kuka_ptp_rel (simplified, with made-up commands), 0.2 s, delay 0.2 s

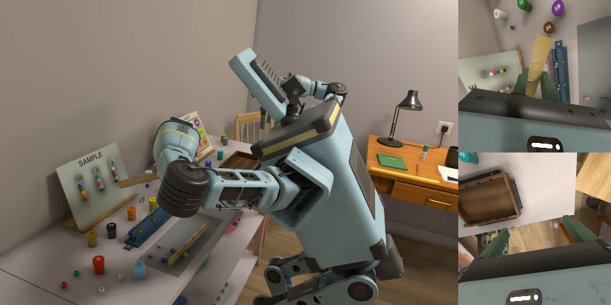R joints 62 112 -18 114 112 -92 16, 355 -507 186, 0 0 -100, 0 -100 0, 110. L joints 148 60 -100 124 -91 69 -52, 510 217 170, 43 -23 -87, -77 41 -49, 25. Torso joints 301. Base. Camera -41 1084 677, 32 -87 -38, -92 -37 8

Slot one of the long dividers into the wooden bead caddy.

L: PTP_REL {A1 -2.59, A2 -1.33, A3 2.33, A4 1.67, A5 3.17, A6 -4.37, A7 -9.06}
L: GRIP(19.9)
